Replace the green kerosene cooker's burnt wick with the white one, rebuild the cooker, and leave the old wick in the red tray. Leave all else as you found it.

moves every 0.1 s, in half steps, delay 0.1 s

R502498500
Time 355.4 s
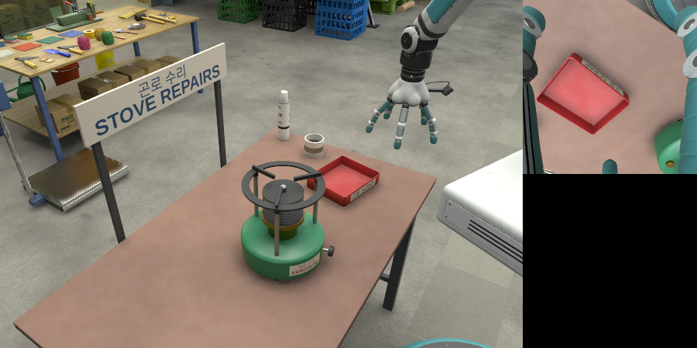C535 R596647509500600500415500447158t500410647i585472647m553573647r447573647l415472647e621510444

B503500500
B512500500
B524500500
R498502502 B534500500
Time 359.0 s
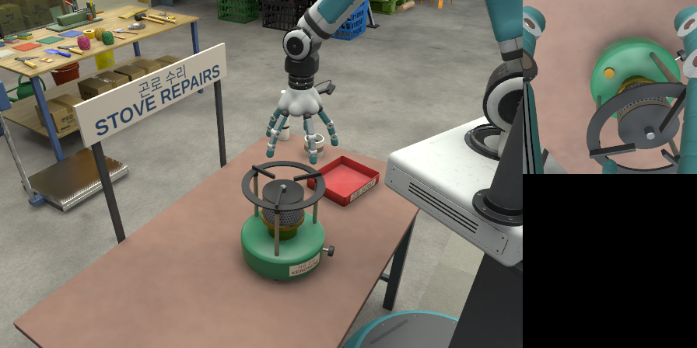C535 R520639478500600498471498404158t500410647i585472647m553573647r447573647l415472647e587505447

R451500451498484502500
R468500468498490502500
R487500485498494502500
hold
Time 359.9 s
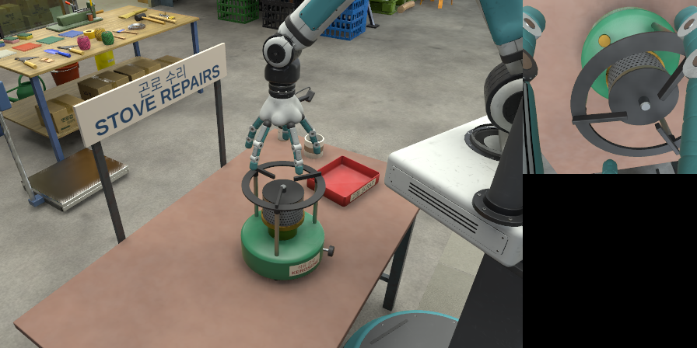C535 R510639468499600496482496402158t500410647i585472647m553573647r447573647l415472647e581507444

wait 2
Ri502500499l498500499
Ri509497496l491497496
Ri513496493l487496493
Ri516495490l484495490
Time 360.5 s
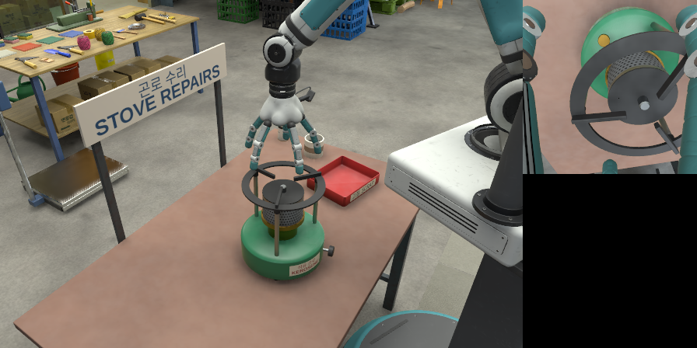C535 R510639468499600496482496402158t500410647i588471646m553573647r447573647l412471646e582507444

Ri513496492l487496492
Ri512496491l488496491
Ri509497493l491497493
Ri507497494l493497494
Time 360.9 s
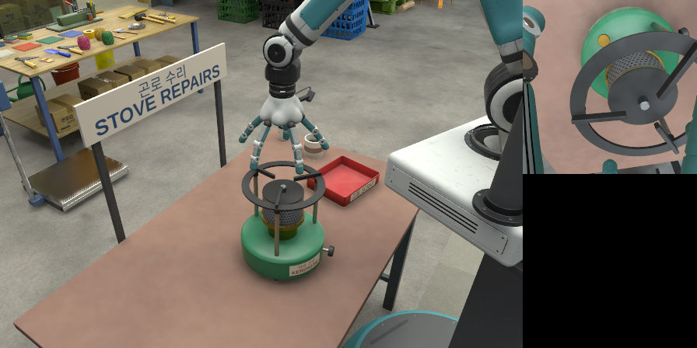C535 R510639468499600496482496402158t500410647i606466635m553573647r447573647l394466635e582507444

hold
R508502498t500503500m498497500r502497500
R516510493t500507500m496494500r504494500
R519522491502502500500t500510500m495492500r505492500
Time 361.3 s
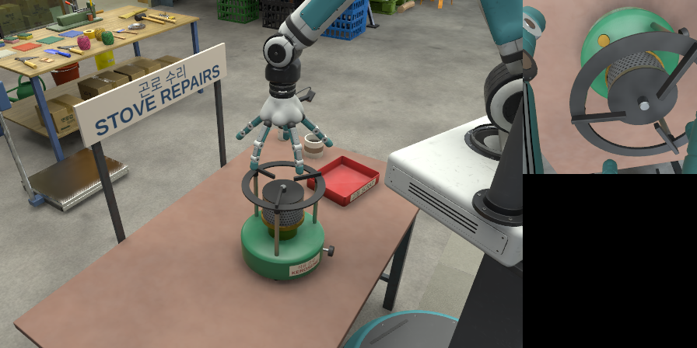C535 R511639468499600496482496402158t500412647i613463629m551571647r449571647l387463629e582507444

R519534491t500510500m494492500r506492500
R516536493t500509500m494492500r506492500
R510532495t500507500m494492500r506492500
R504520498t500505500m498497500r502497500
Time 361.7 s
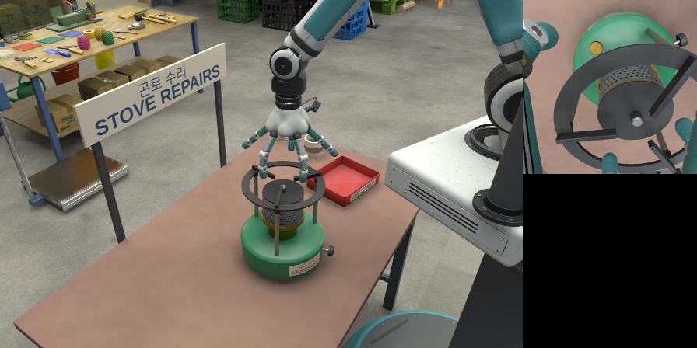C535 R514646466499600497481497402137t500424647i613463629m545562647r455562647l387463629e580508444

R502508500t500505500m498497500r502497500
Rt500499500i499501501m498497500r502497500l501501501
Rt500511501i497502503m490487500r510487500l503502503
Rt500499500i501500500m499499500r501499500l499500500
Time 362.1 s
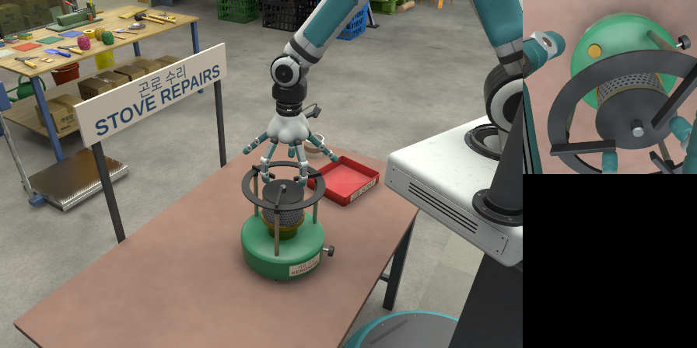C535 R514649466499600497481497402125t500429647i612463629m541557647r459557647l388463629e578509445

Rt500501499m501501499r499501499
R502500500t500501499m501501500r499501500
Rt500507500m497496500r503496500
R502500500t500510500m495493500r505493500
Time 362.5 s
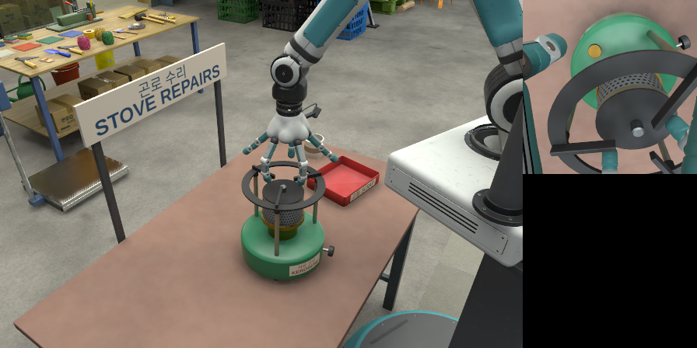C535 R514649466499600497481497402117t500432647i612464630m539553647r461553647l388464630e578509445

Rt500511500m494491500r506491500
Rm493491500r501499500
Rt500505500m501502500r499502500
Rt500506500
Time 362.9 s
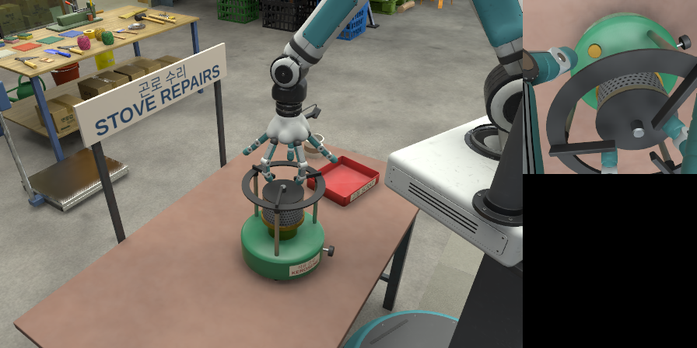C535 R514649466499600497481497402100t500445647i612464630m535547647r464548647l388464630e578510445

hold
Rt500505500
Rt500502500m499499500r501499500
Rt500512497i499500501m493490499r507491499l501500501
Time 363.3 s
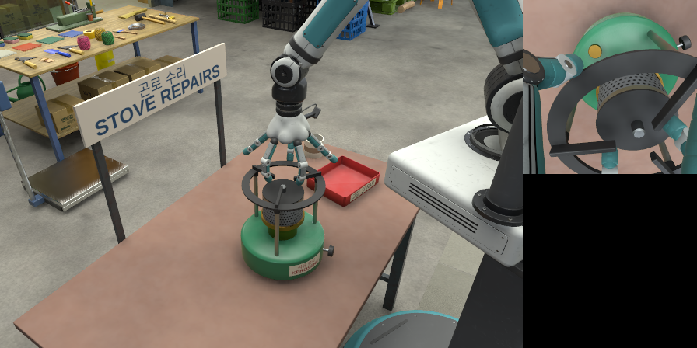C535 R514649466499600497481497402098t500451647i612464630m536549647r464550647l388464630e578510445

Rt500522493i496501503m487482497r513482497l504501503
Rt500528490i493502506m484478495r516478495l507502506
Ri494502505l506502505
Rt500528490i494502505m484477495r517477495l506502505
R502486498i494502505l506502505
R502474500t500522492i494502504m484479495l506502504
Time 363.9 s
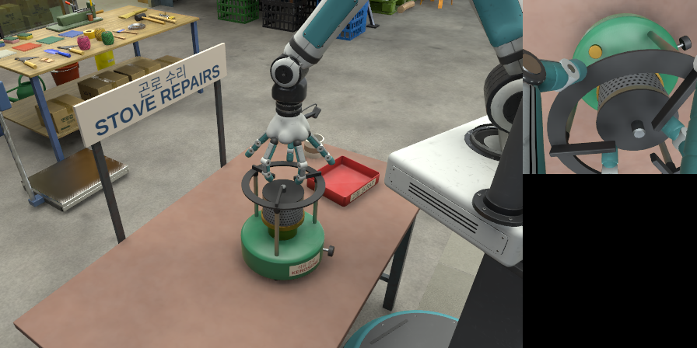C535 R514649466500600498481498402088t500459645i604466637m534546646r465546646l396466637e578509444

R500454508
R497438518
R488430541i496501502r515481495l504501502
R478434567i495502503m483481495l505502503
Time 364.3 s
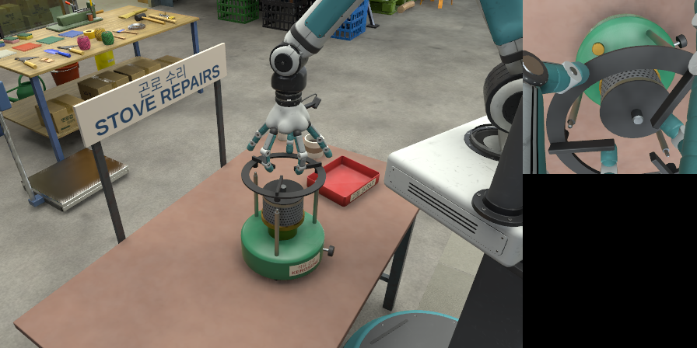C535 R514641468500600498481498402088t500458645i599468640m534544647r466545646l401468640e582507443

R471450590
R470468598i495502502l505502502
R470488602
R470506602i497501501m484481495l503501501
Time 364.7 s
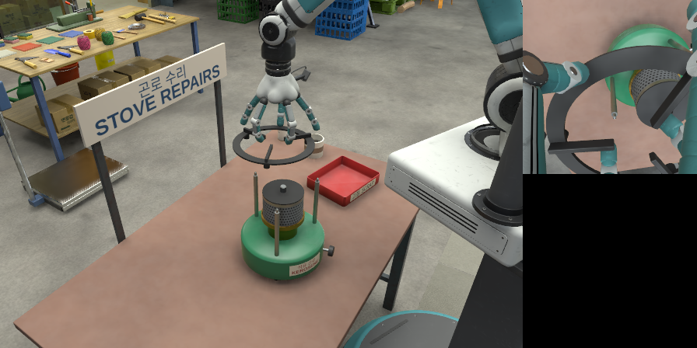C535 R508631486500600498481498402088t500458645i593470643m534545647r466545646l407470643e581509449

R472526596i498501501l502501501
R473542590
R477558579
R480572569498500502500
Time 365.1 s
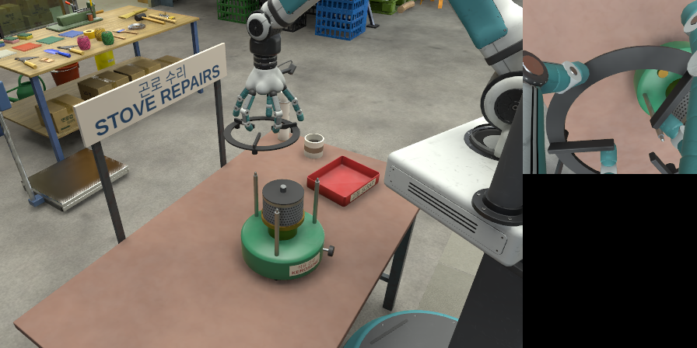C535 R501637507500600497481497402088t500457645i590471645m534545647r465545646l410471645e572519461

R483584557
R487592547
R490596537
R492600529
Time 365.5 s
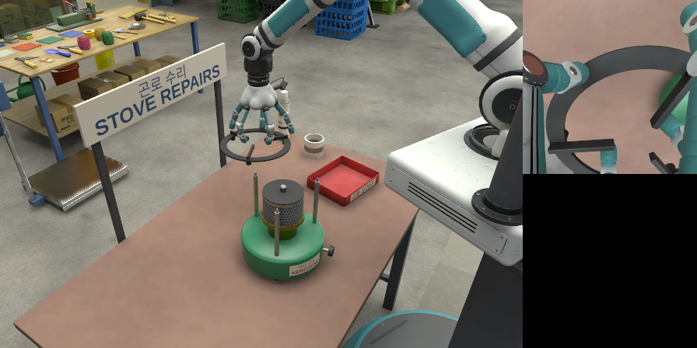C535 R496656521500600497481497402088t500457645i589471645m534545647r465545646l411471645e563534473

R493602520
R497602514
R498602508
R500600504
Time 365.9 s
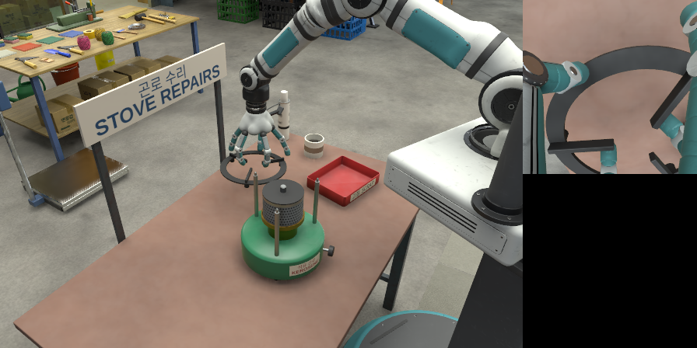C535 R494679526500600497481497402088t500457645i589471645m534545647r465545646l411471645e556551480

R502584500
R502560498
R502536498
R502520498
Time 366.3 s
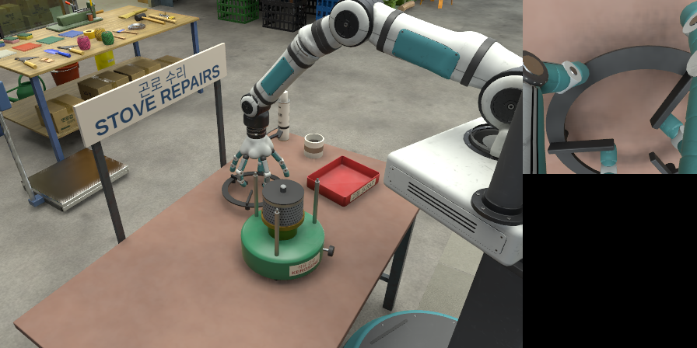C535 R494700527500600497481497402088t500457645i589471645m534545647r465545646l411471645e552567483

R502506498
hold
hold
R504504500t500518494m486483496r514483497
Rt500508500i499500500m493492501r508493501l501500500
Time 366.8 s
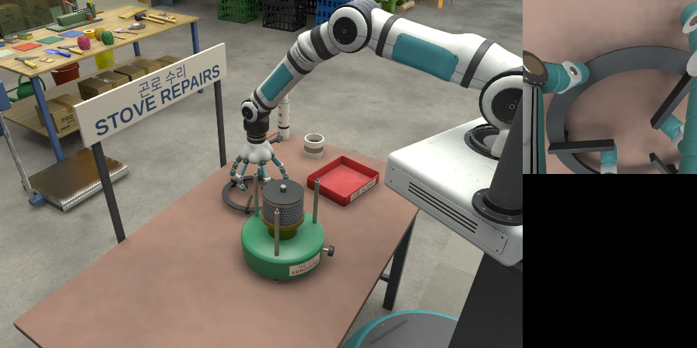C535 R494702527499600498481498402087t500458645i589471645m534545646r466545646l411471645e552568483

Rt500483506i497500501m505509504r495509504l503500501
R504504498t500460503i497501501m515524501r488519502l503501501
Rt500458501i497501501m518527498r484523499l503501501
Rt500471497
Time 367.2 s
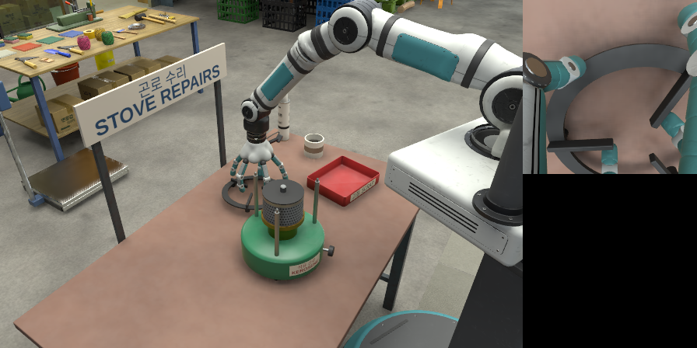C535 R494702527499600497481497402127t500431651i587472646m543560650r458558650l413472646e552569483

Rt500488497i499500501r492511497l501500501
Rt500493498
Rt500495499
Rt500497499
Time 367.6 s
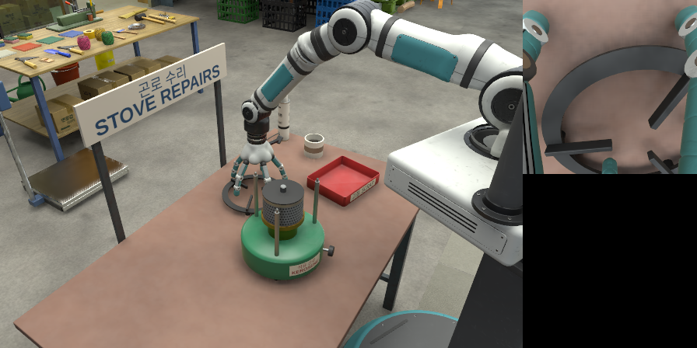C535 R494703527499600497481497402158t500411647i586472646m553573647r448572647l414472647e552569483

R502490500t500506500i497501500m498497500r502498500l503501500
R502476500t500511500i494502500m496494500r504495500l506502500
R502452500t500512500i491503500m495492500r506492500l509503500
R502426498t500509500i490503500m494492500r506492500l510503500
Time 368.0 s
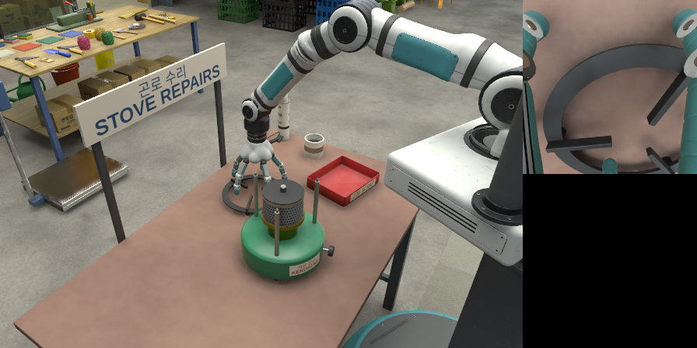C535 R494701527499600497481496402155t500416647i582473647m550569647r449570647l418473647e552567483

R502406496t500502501i498501501m499498501r501498501l502501501
R503396490t500506502i486505503m491488503r509488503l514505503
R507394484t500495499i499501499m499499499r501499499l501500499
R509394475502500498500t500498498i500500498r500500498l500500498
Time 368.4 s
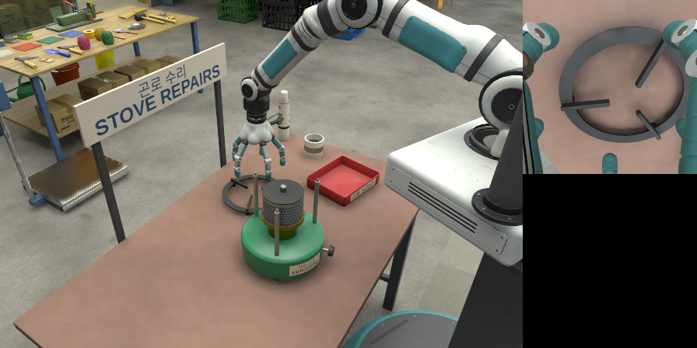C535 R494682526499600497481497402137t500424648i573476648m545562648r455562648l427476648e556552480

R510398465t500500498i502499498m502502498r498502498l498499498
R511402455t500508501i491503501m494492501r506492501l509503501
R515410445500500500500t500520501i473509500m483477500r517477500l527509500
R516418433t500501500i501499500m501502500r499501500l499500500
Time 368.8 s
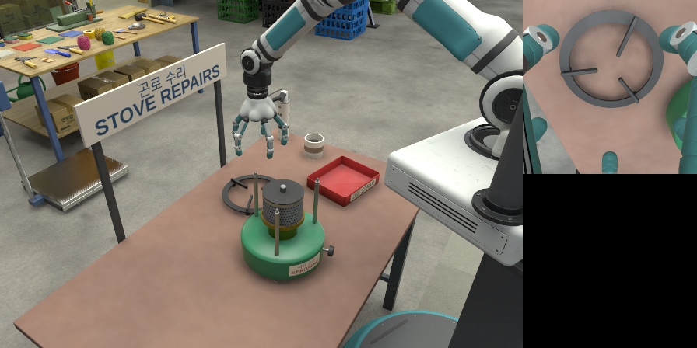C535 R496660519500600498481498402131t500425647i569478647m543559647r457559647l431477647e562535472

R520430423t500494499m506509499
R521440415
R523452409500500498500
R524466402
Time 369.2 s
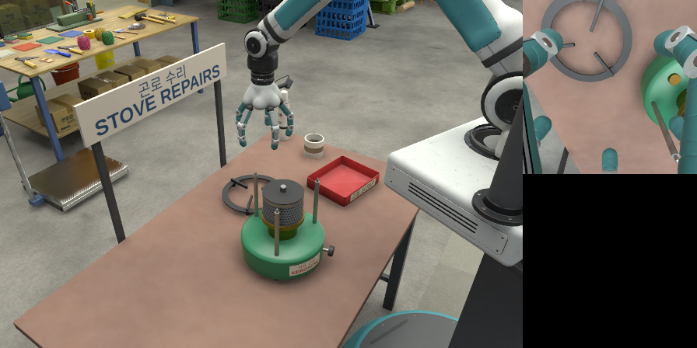C535 R500644503499600499481499402129t500426647i568477648m542559647r458558648l432478648e570520460

R526478398500500500500i501500499
R526486396500500500500
R526494396
R526504396500500500500
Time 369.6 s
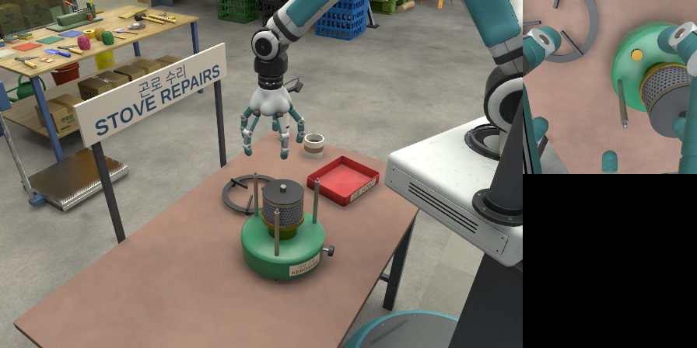C535 R505639481499600500481500402132t500426647i570477647m544560647r457560647l430477647e577511449

R526512400
R525518406
R520522425
R513522453
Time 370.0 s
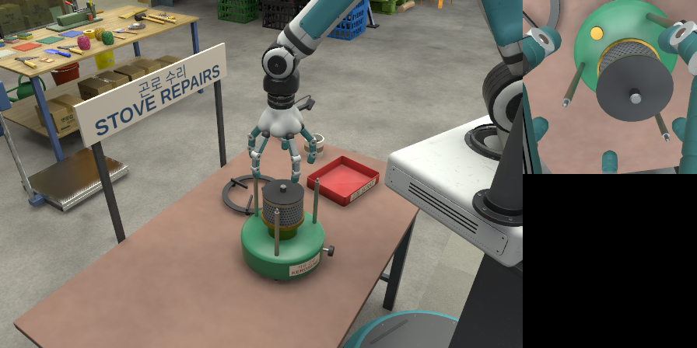C535 R510642459499600500481500402132t500425647i570477646m544560647r457560647l430477647e580507440

R507518478
R504508492500500498500
R502500498
hold
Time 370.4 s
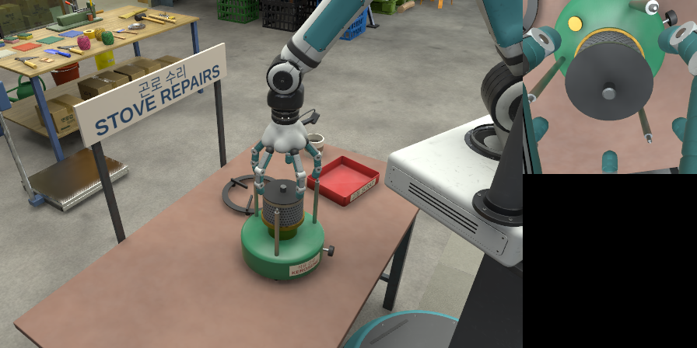C535 R512646452500600500481500402132t500425647i570477646m544560647r457560647l430477647e579508438

hold
R502512500t500504500i496501500m499498500r501499499l501500499
R502528500t500507500i493502500m497495500r503496499l505501499
R502544498t500510500i491503500m495493500r505493500l508502500
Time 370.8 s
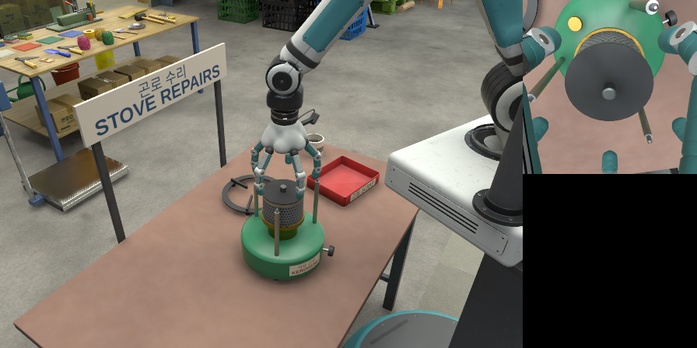C535 R512647452500600500481500402131t500426647i570477646m543560647r457559647l430477647e578508438

R502550500500500502500t500509500i490504500m494491500r506492500l509503500
R502544500t500507500i489504500m493491500r506491500l510504500
R504532500t500505500i489504500m493491500r507491500l511504500
R502516500t500505500i490503500m493491500r507491500l511504500
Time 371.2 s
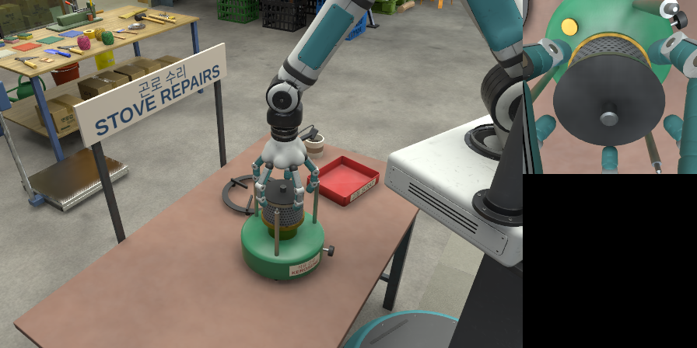C535 R511657452500600500481500402109t500438647i558481646m537551647r463551647l440480647e571512439

Rt500506500i495501500m497496500r503496500l505501500
Rt500507500i500500501m500500499r499500500l499500500
Rt500504500i500500501m500501500r499501500l499500500
Rt500504499i491503499m494492499r506492499l509503499
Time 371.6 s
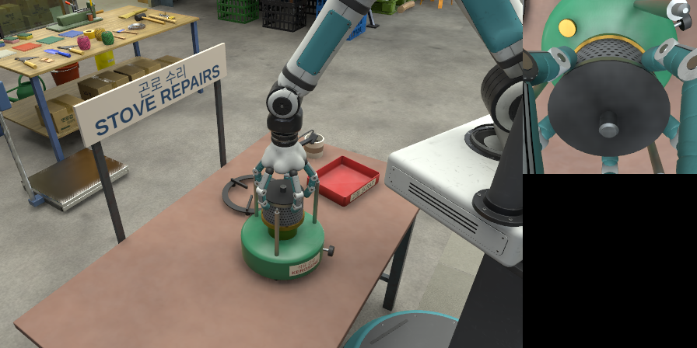C535 R511659452500600500481500402098t500444647i554483647m533546647r466547647l445482647e570513440

Rt500509498i483506497m489484497r512484497l518506497
Rt500515497i476508494m485478494r516478494l524508495
Rr515479495
R502494500i478509495m485481495r515480495
R502482500
R502466498
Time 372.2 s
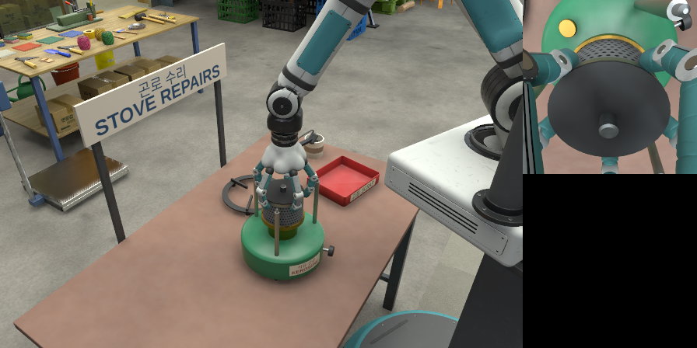C535 R511659452500600500481500402094t500445646i551483647m532544646r468545646l447483646e570513440

R504440498
R502416496500502500500
R499400488500504500500
R497394476500506500500
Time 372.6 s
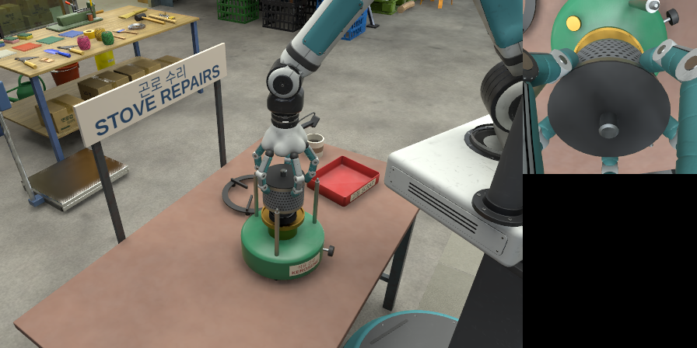C535 R511645451500600500480500402094t500445646i551483647m532544646r468545646l447483646e578508438

R494400458500508500500
R491408444500510500500
R488426427498510500500
R485444415498510500500i478510495l522509496
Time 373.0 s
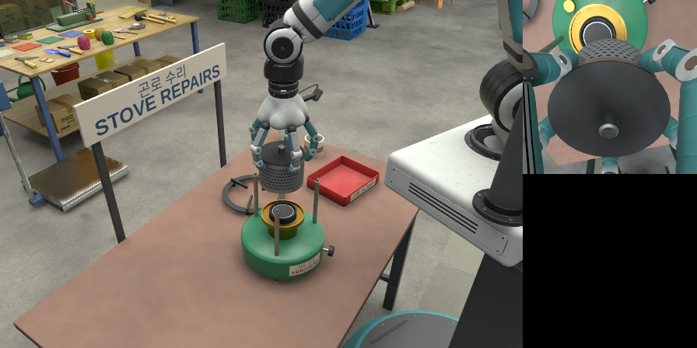C535 R509623439499600500472500404094t500445646i551483647m532544646r468545646l447483646e593501431

R483472407500512498500
R482500405500512500500
R485532409498512500500
R485554417498512500500
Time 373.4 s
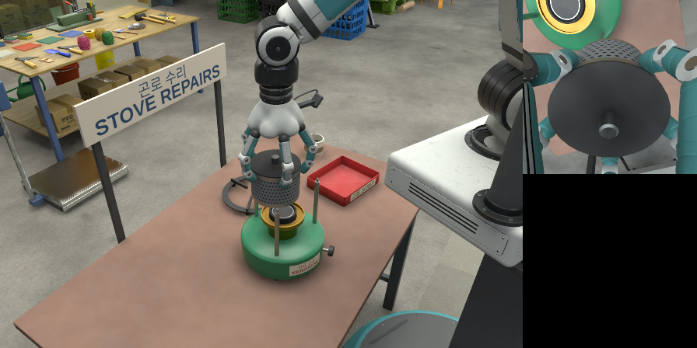C535 R505623418500600501464500407094t500445646i551483647m532544646r468545646l447483646e589503426

R488574431498512500500
R491586442498512502500
R493592454500512502500
R494596464500512500500i479511495l522510495
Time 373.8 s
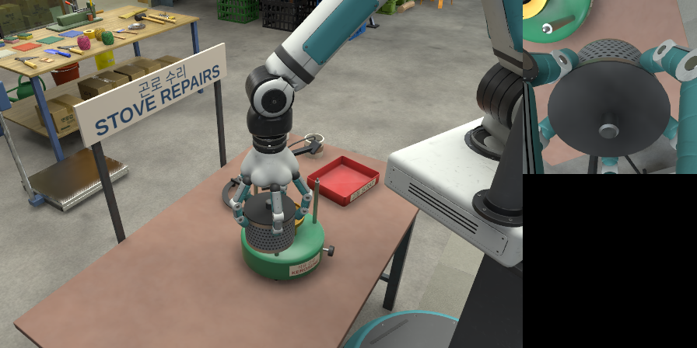C535 R502641405500600501455501411094t500445646i551483647m532544646r468545646l447483646e576509420

R496600472498512500500
R499602478498512502500
R499602484500510502500
R499602490500510502500
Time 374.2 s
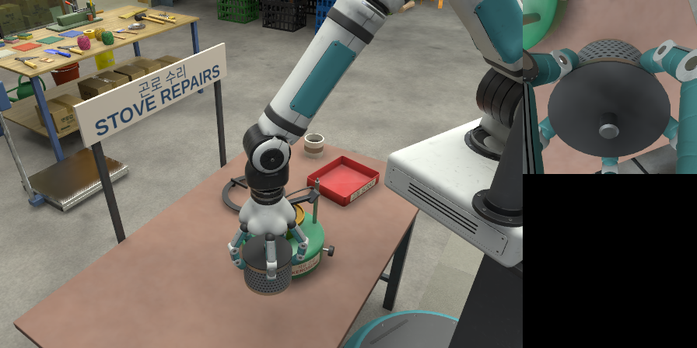C535 R501661400500600500448500414094t500445646i551483647m532544646r468545646l447483646e565517416

R500602494500510500500
R502598496498508500500
R502580498
R502556502500502502500
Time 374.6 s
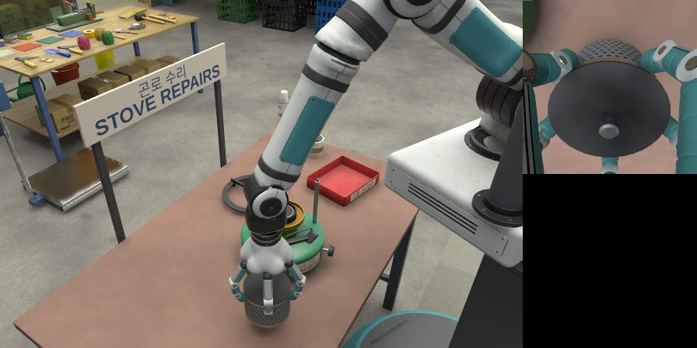C535 R501684398500600500443500418094t500445646i551483647m532544646r468545646l447483646e552531411

R502534502
R502520500
hold
R502500500
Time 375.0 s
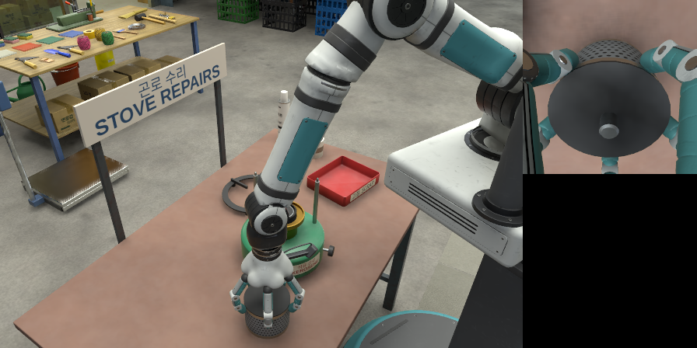C535 R501692398500600500442500418094t500445646i551483647m532544646r468545646l447483646e548538410

hold
hold
R502498502
R502502502
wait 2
Rt500507499i489506498m492490498r508490498l511505498
R502500500t500499500i500500501m500500501r500499500l501500500
Ri501500500m500501500r500501500l499500500
hold
Rt500499500i501500500m500500499r500501500
R504498502i501500500m501500500l499500500
Rt500495500i505499500m503504500r497503500l496499500
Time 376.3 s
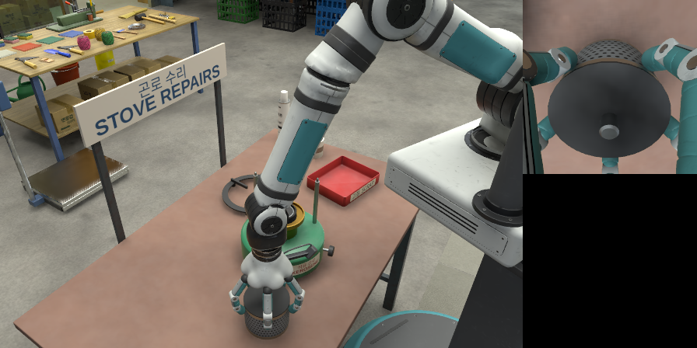C535 R501692398500600500442500418098t500443646i554483647m533546646r466547646l445483646e547539410

R502492500t500492500i508497500m506507500r495507500l491497500
R502480500t500490500i510497500m507509500r493508500l490496500
R502464500t500490500i511496500m506509500r493509500l490496500
R500440500t500489500i511496499m506509500r494508500l490497500
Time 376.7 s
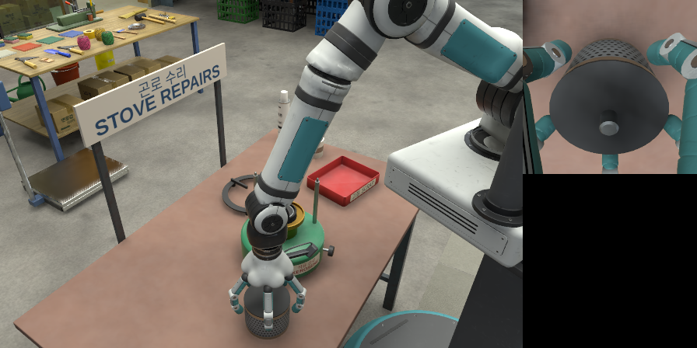C535 R501690398500600500442500418114t500435646i561480647m538552646r462553646l438480646e548537410

R500418500500498500500t500489500i511496499m506509500r494509500l490497500
R502404504500494500500t500488500i511497500m507509500r494509500l489497500
R502398506500490500500i508498500l493498500
R505396510500488498500t500497500
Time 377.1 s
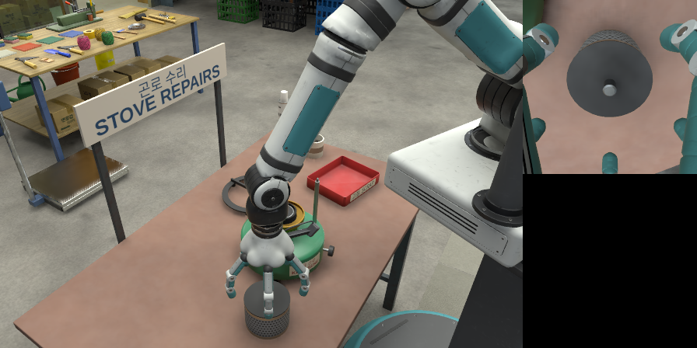C535 R501674398499600500444500417141t500421646i574476646m546563647r454564647l425476647e557526413

R505396516500486498500r499501500
R505400524500486500500
R508404532500484500500
R511410545500484500500
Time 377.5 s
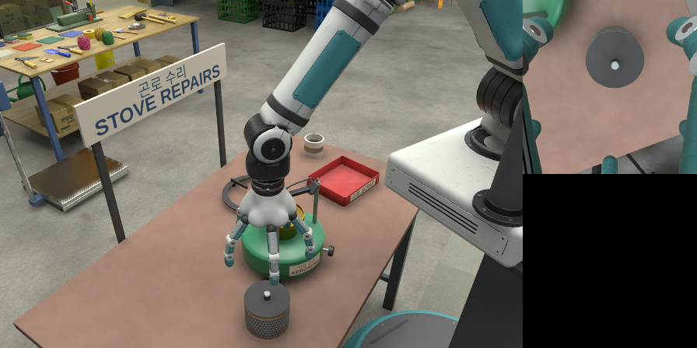C535 R502649403499600500454500411148t500418646i578475646m548566647r452567647l422475647e573511419

R511418559500484500500
R516434575500482498500
R519454587502482498500
R520478595502484500500
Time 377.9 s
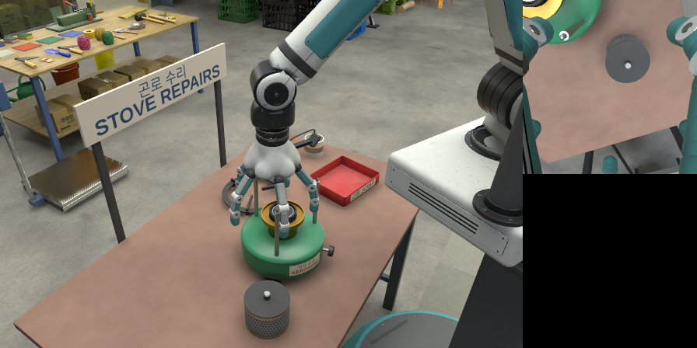C535 R504634414500600499465499406148t500418646i578475646m548566647r452567647l422475647e582506424

R522498599500486500500
R522518597500488500500
R519532593502488500500
R517544585502490500500
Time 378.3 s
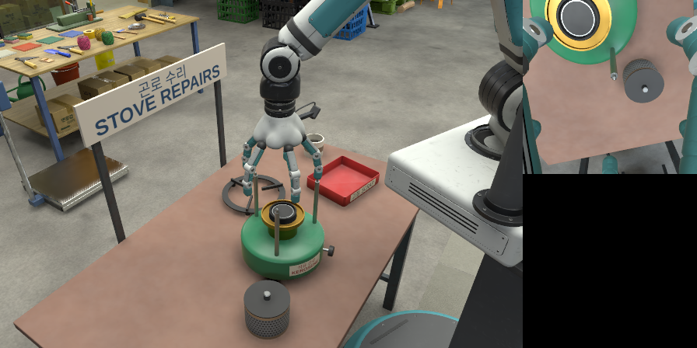C535 R508633435500600499475499403148t500418646i578475646m548566647r452567647l422475647e586504431

R516550573502494500500
R513546547
R507536524
R504520508
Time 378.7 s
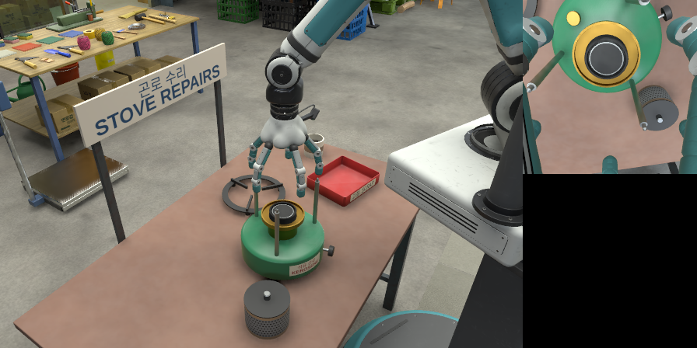C535 R511643451500600500481500402148t500418646i578475646m548566647r452567647l422475647e581507437

hold
hold
hold
R502514500t500504500i496501500m498497500r502497500l503501500
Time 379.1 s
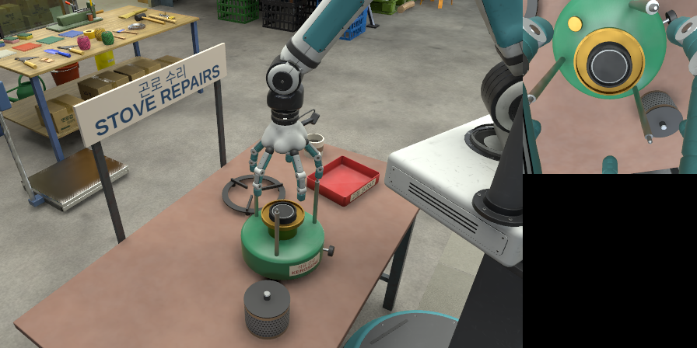C535 R512646452500600500480500402148t500418646i578475646m548566647r452567647l422475647e579508438

R500534500t500508500i493502500m496494500r504494500l507502500
R502558500t500510500i491503500m494492500r506492500l509503500
R502574500t500509500i490503500m494492500r506492500l510503500
R502584500t500507500i489503500m493491500r506491500l511503500
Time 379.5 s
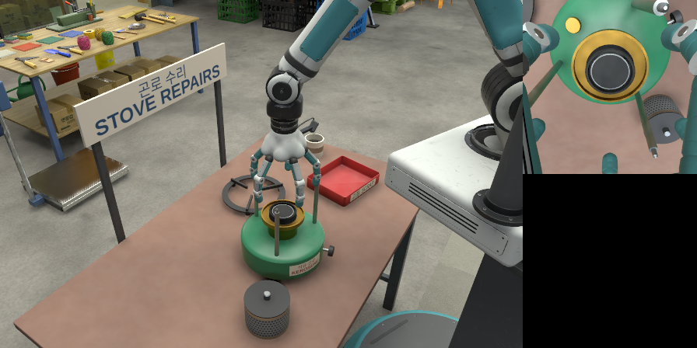C535 R511656452500600500480500402131t500427646i570477646m544560647r456560647l430477647e571513440

R502582500t500505500i489503500m493491500r507491500l511503500
R504562500t500505500i489503500m493491500r507491500l511503500
R502540500t500506500i490504500m493491500r507491500l511504500
R502518500t500507500i495502500m497496500r503496500l505502500
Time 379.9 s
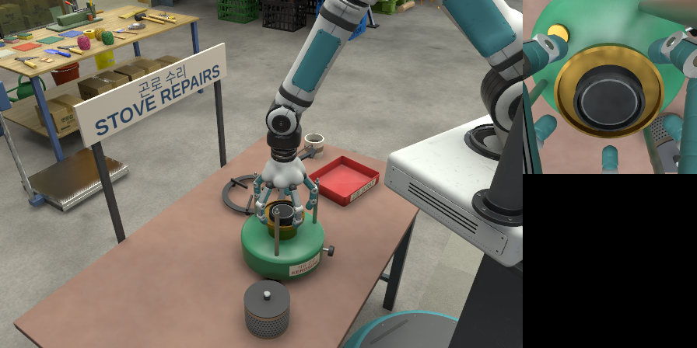C535 R511672452500600500480500402109t500434646i557481646m535549647r464549647l443481647e561521442

R504506500t500508500i500501500m499500500r500499500l500501500
Rt500503500i499501500l501501500
Ri490504500m494491500r506491500l510504500
Rt500508500i481506498m488483498r512483498l520506498
